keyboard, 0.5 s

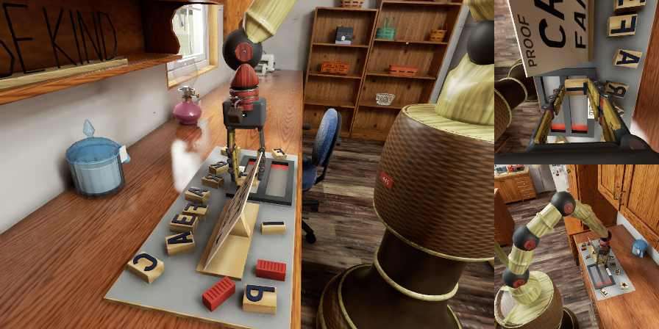R 15 323 597, 8 100 -1, -98 8 18, 49. Camera 396, 2 45 89, 100 -4 0

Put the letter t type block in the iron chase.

> a2 f13 s1 x10
